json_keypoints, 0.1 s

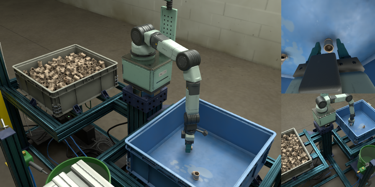R 94 421 730, -1 0 -100, -80 -60 0, 54. Camera 1166 1004 1885, -62 -56 -55, -67 74 1
{"arm": {"points": [94.3, 421.3, 849.6, 123.2, 443.5, 729.5, 63.9, 399.1, 729.8]}}

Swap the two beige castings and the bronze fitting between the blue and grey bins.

{"arm": {"points": [94.1, 420.7, 845.4, 123.1, 443.2, 725.3, 63.9, 398.8, 725.5]}}
